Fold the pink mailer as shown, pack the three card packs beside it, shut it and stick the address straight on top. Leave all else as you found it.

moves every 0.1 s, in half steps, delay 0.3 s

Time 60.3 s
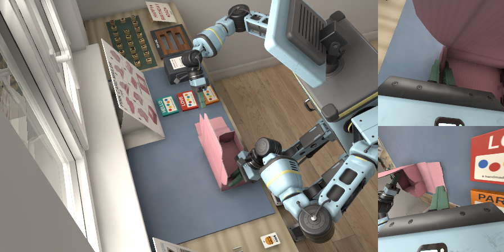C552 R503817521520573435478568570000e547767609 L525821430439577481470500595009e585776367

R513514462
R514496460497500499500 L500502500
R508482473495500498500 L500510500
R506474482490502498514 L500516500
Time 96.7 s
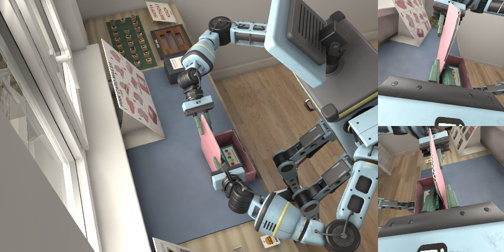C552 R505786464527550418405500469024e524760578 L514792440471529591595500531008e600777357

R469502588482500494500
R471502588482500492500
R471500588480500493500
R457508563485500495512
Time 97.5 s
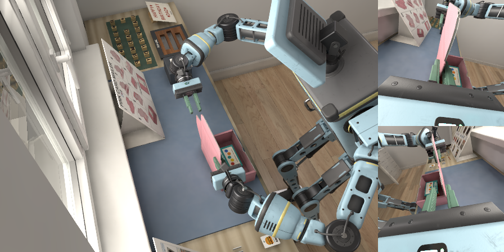C552 R493787492529530409405500469027e534768594 L514792440470529591595500531008e600776357

R509508453 L500500500
R524502469
R540500492
R545500510
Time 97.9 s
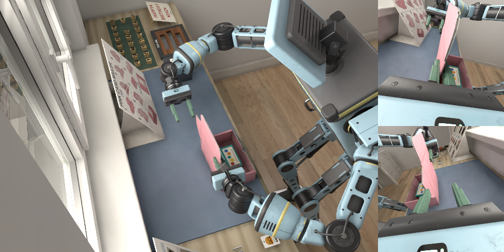C552 R485791485530529409405500468057e528771583 L514792440471529591595500531008e600776357

R543500510
R538500504
R537500495
R537500489
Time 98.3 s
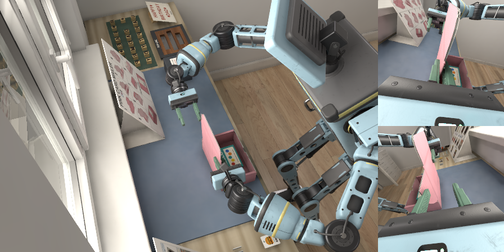C552 R492792482530529409405500469056e530771586 L514792441472529592596500529008e600777357

R536500483
R531500474
R526502468
R522502465500500500485
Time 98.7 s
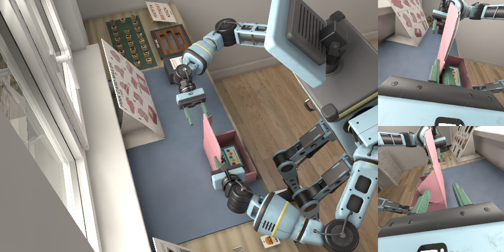C552 R499792481529529409405500469056e532771590 L514792441473529592596500528008e599777357

R519500466
R514500466500498500475
R506500467
R496500469500500500460e486496478
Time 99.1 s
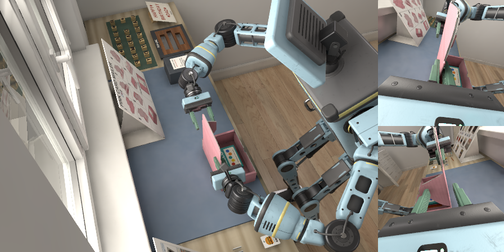C552 R505792475529529409405500469056e532772589 L514792440472529591596500529008e600777357

R491500473
R495500478500500500490
R496500486500500500495
R495500493
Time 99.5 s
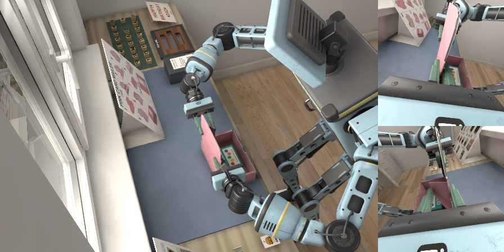C552 R506792468530529409405500469032e529772584 L514792440471529591595500530008e600777357

hold
hold
R500500500500500500493
R500500500500500500493
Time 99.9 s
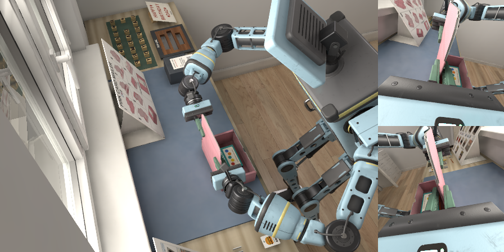C552 R505792465530529409405500469014e528772581 L514792440471529591595500530008e600777357

hold
hold
hold
hold
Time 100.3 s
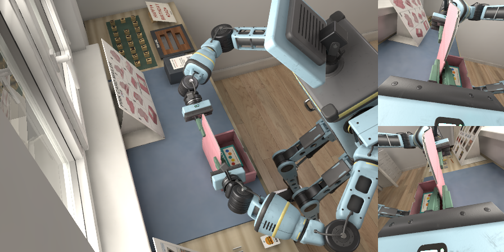C552 R504792465530529409405500468008e528772581 L514792440472529591596500529008e600777357

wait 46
L506500500500496500540
L514500498500496500540
L521500498500498500540
L523500499500498500540
L523500499500498500529
L520500501500500500518
